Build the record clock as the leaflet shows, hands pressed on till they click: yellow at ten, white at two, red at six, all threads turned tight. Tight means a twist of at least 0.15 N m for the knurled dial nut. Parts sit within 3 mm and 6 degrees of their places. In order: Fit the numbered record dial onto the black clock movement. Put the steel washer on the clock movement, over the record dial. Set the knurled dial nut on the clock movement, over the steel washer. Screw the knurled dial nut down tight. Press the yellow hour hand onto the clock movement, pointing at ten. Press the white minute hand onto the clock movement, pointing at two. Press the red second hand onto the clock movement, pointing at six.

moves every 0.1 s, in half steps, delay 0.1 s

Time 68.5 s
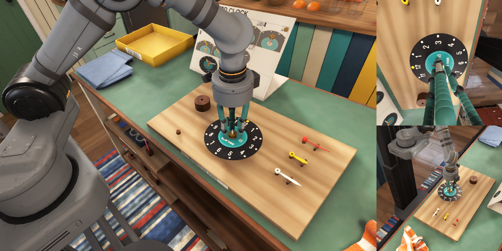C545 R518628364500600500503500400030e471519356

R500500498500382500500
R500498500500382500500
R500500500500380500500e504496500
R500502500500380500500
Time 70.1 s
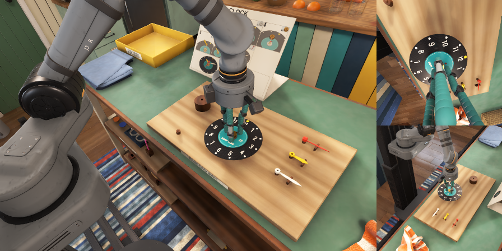C545 R518628364500600500533500595031e475514356

R502500500500550500469
R500500500500600502500
R498500500500618502500
R500500500500620500500e490508501
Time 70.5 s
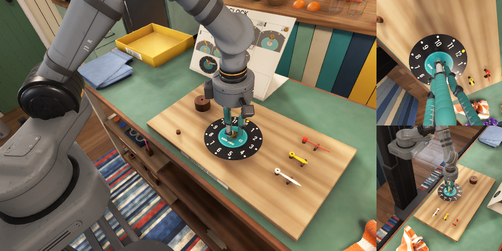C545 R518628364500600500564500577024e475515356

R500500500500620500500
R500500500500614500500
R500500500500586502500
R500500500500556500500
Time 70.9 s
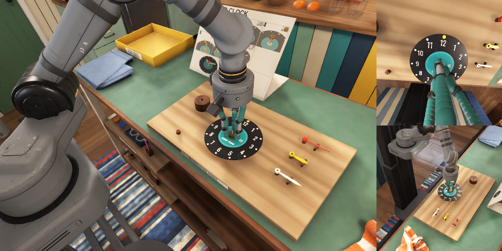C545 R518629364500600500600500499022e473516356

R500500500500542500500
R500500500500540500500
R500500500500540500500
R500500500500544500500e494510501
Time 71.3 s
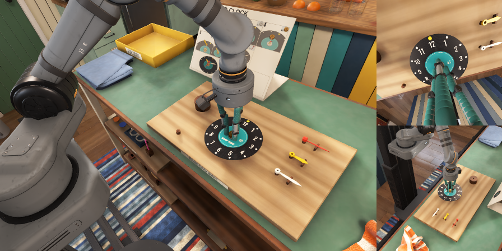C545 R518629364500600500593500463021e473517356

R500500500500572500500
R500500500500602500500
R500500500500616500500
R500500498502614502500
